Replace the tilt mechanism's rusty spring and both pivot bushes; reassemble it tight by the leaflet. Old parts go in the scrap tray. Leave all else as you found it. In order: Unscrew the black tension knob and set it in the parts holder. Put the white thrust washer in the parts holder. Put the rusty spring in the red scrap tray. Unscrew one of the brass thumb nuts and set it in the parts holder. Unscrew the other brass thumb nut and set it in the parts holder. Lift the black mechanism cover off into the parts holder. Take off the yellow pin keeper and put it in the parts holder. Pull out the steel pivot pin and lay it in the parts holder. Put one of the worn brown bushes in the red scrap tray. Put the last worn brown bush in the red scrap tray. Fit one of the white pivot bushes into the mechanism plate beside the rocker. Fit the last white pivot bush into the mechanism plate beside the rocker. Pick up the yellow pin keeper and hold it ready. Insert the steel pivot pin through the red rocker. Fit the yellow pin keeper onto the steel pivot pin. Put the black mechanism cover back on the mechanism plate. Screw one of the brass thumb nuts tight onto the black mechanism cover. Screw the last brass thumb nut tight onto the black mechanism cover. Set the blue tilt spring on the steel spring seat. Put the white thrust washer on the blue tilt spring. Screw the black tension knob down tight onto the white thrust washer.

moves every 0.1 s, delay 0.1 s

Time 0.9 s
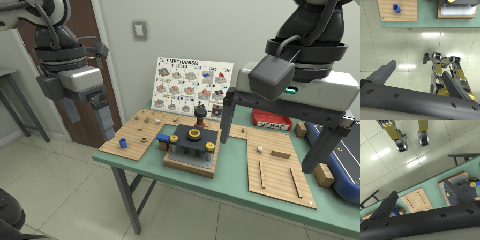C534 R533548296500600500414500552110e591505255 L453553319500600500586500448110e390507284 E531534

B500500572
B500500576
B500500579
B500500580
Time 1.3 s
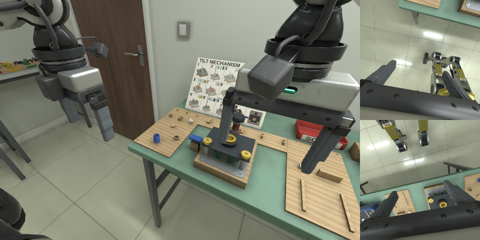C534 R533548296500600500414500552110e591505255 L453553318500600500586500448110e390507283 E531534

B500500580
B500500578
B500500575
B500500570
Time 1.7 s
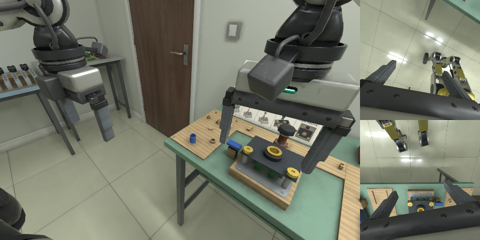C534 R533548296500600500414500552110e591505255 L453553318500600500586500448110e390507283 E531534

B500500564
B500500556
B500500548
B500500539
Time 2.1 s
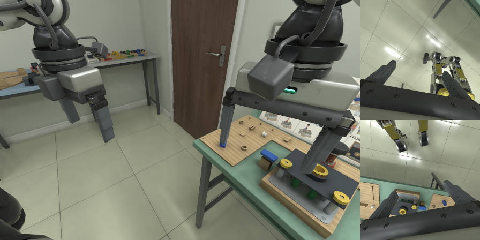C534 R533548296500600500414500552110e591505255 L453553318500600500586500448110e390507283 E531534

L501500501 B500500529
B500500517
R501500500
B507500494
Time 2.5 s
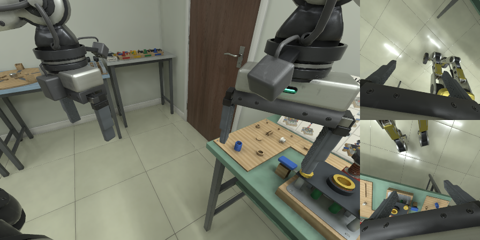C534 R533548296500600500414500552110e591505255 L453553319500600500586500448110e391507284 E531534

B519500481
B532499468
L503501502 B544498457
B553497447
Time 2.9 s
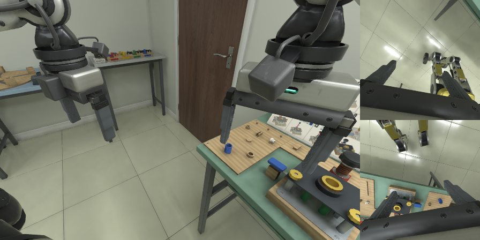C534 R533548296500600500414500552110e592505255 L453553319500600500586500448110e391507284 E531534

R502500500 L502500501 B559497440
B563497437
B564497436
B561496438
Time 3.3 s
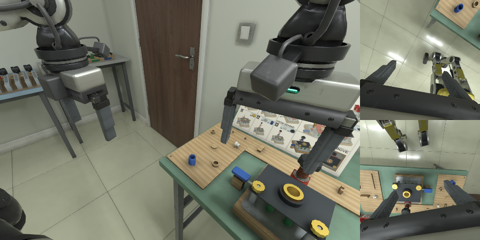C534 R534548296500600500414500552110e592505255 L454553319500600500586500448110e391507284 E531534

B556496444
R500500499 B548497452
L499500499 B537499462
B525500474
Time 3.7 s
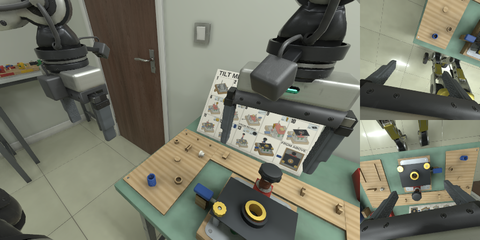C534 R533548296500600500414500552110e591505254 L453553319500600500586500448110e390507284 E531534

B512500487
R498499499 L498499498
hold
hold
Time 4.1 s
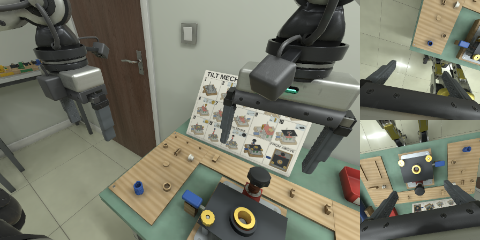C534 R533548296500600500414500552110e591505255 L453553319500600500586500448110e391507284 E531534

hold
hold
hold
hold
E488509
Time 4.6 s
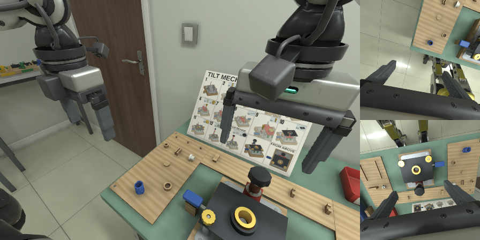C534 R533548296500600500414500552110e591505255 L453553319500600500586500448110e391507284 E531534

E462527
E430550
E406567
E401571
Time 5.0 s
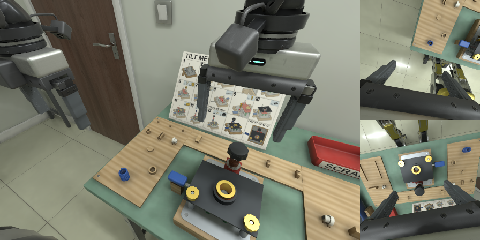C543 R517544303500600500405500531110e583501276 L434549307500600500595500469110e381504258 E518543

E419558
E450536
hold
hold
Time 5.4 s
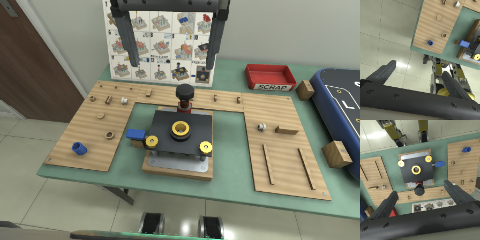C555 R496541307500600500400500503110e567497299 L415545287500600500600500497110e377500226 E502555

hold
hold
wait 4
L500502501500500498500
L500503502501499496500e496511501
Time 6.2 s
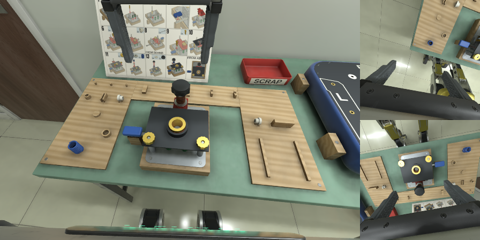C555 R495540307500600500400500502110e566497300 L415545287501600500600499498110e377500225 E502555

L500504504501499495500e493517502
L500506505501499494500e493520505
L502507507501500493500e492522505
L505508508501500492500e492526509
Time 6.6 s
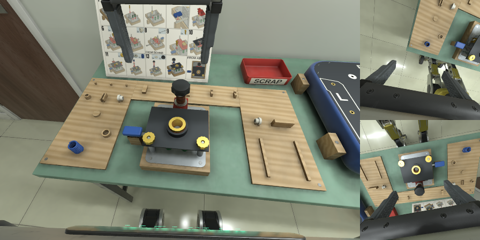C555 R495540307500600500400500502110e566497300 L415548289510599502599490499110e374509227 E502555

L507509510501501491500e492530513
L510510513501503491500e493531518
L513509515500505492500e495527524
L517509516500506493500e496525528
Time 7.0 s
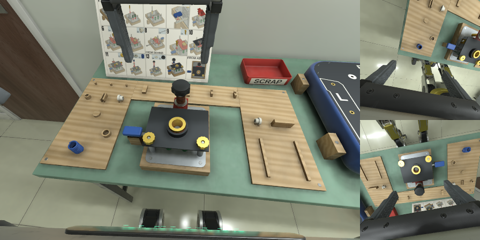C555 R495540307500600500400500502110e566497300 L419552294523597502597477494110e371521234 E502555

L520507517500507494500e500523532
Re499500500 L522505518500509497500e502518536
L524504518500510499500e505513540
L526501519501511501500e508506543
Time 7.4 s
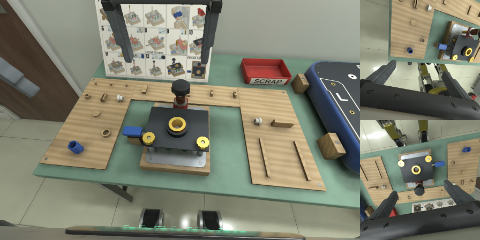C555 R495540307500600500400500502110e566497300 L428554302529596499594472483110e372529249 E502555

Re500499500 L526500517500511503500e510500540
Re500501500 L523498516501510505500e512493537
L521496514502509507500e514489534
L518495513502508508500e515486531
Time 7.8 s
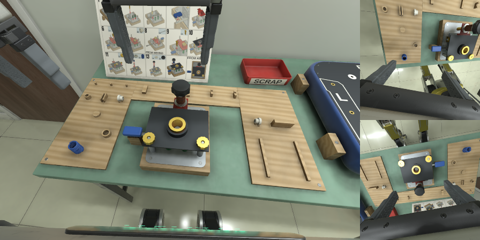C555 R495541307500600500400500502110e566498300 L438554309521598496592479468110e377527266 E502555

L515495511502507509500e514484526
L512495510503506509500e514481521
L510495508503505509500e513483518
L507495507502504508500e511484514
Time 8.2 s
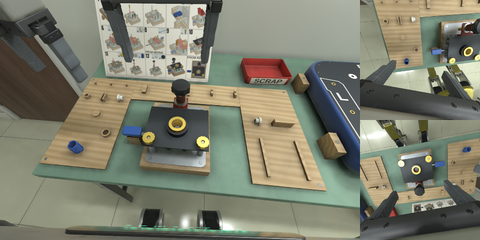C555 R495540307500600500400500502110e566497300 L444551313507600498591492459110e383519276 E502555

L505496505502503506500e509485509
L503497504502502504500
L502498502501501503500
hold
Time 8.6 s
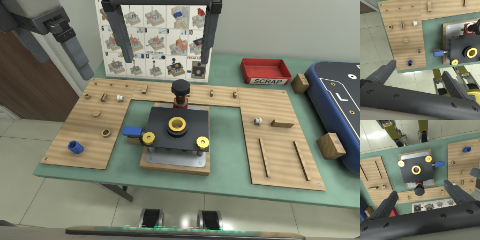C555 R495541307500600500400500502110e566497300 L445550315500600500590500456110e386515279 E502555

hold
hold
hold
R508502500500500500460
R518506499500500500460 L501500500500500500460
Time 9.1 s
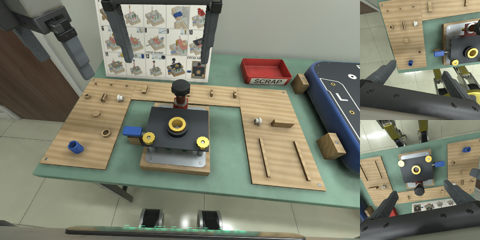C555 R496541307500600500400500502098e567498300 L446550315500600500590500456110e386515279 E502555

R534510499500500500460 L508502502500502500500
R547514499500500500480 L517504505500503500500
R558517498 L532507509500506500500
R563519498e559517478 L545509512500508500500e530495530
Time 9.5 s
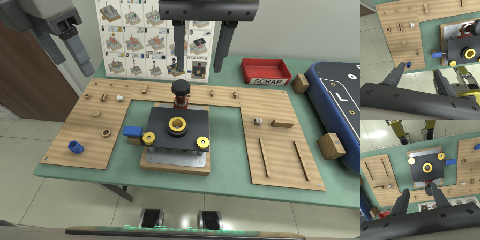C555 R515546307500600500400500502050e586503297 L453551317500600500588500452070e391515285 E502555

R564520498e558518471 L554511514500510500500e539494535
R564519498e555521466 L558512515500511500500e545497535
R564519498e551523461 L560513515500512499500e550500533
R563519498e546522456 L560513516501511499500e552501528
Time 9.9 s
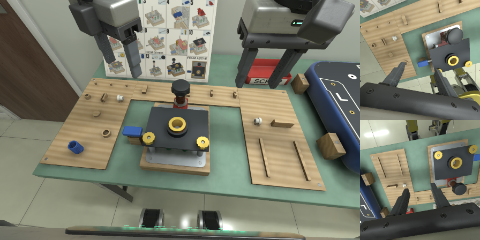C555 R543555306499600500400499502050e610512282 L477557323500600499579500438070e410513300 E502555

R559518497 L556511515501511499500
R553515498 L550510513500510499500
R539511499 L536508510500507500500
R525507499 L523505506501504500500
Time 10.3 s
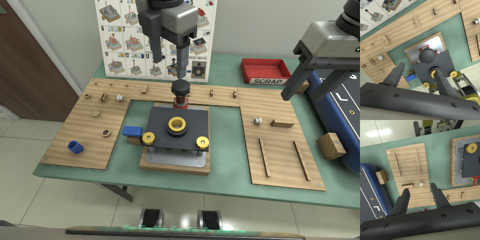C555 R564561305499600500400499502050e623520265 L498561329500600499569500428070e429515307 E502555

R511503500 L510502503
R503501500
hold
hold
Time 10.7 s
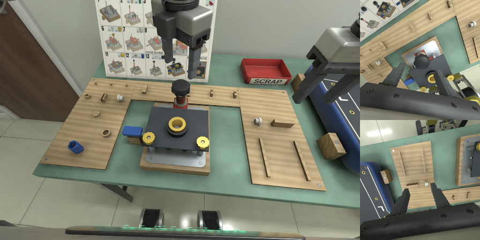C555 R568562305500600500400500502050e625521262 L501561329500600500568500427070e432515308 E502555

L501504498500504500500
L502509497500508500500
L502516496500509500500
L501521497500508499500
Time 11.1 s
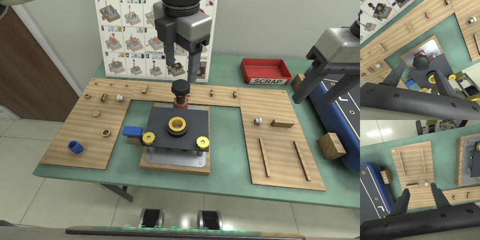C555 R568562305500600500400500502050e625521263 L501565328500600500562500421070e432517308 E502555

L500524498499505499500
L500524499
L500520499
L500514500
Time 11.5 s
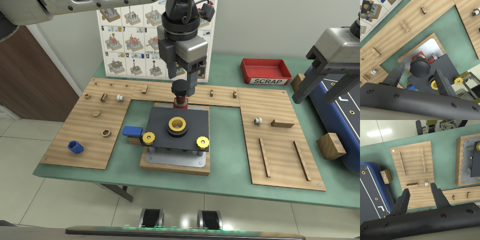C555 R568562305500600500400500502050e625521263 L501575328501600499558499419070e431522309 E502555

L500507500
hold
L500500500
L500500500500500500460
